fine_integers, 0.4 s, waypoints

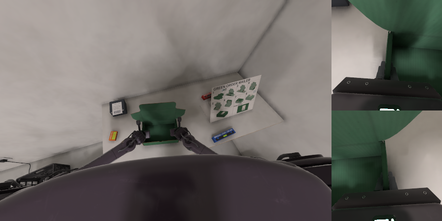R 422 -117 822, 45 0 -89, 0 -100 0, 9. L 423 133 822, 45 0 -89, 0 -100 0, 10. Base. Head -5 59. Camera 119 -6 1635, 52 -5 -86, -9 -100 0
42160,-11715,82188,-30544,-4,-7321,949,42291,13297,82167,-30541,-70,-7341,954,0,0,0,-915,10267

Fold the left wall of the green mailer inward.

42167,-11693,81801,-30496,-5,-7547,805,42218,13354,82278,-30588,-74,-7181,794,-7,-21,-4,-939,10272
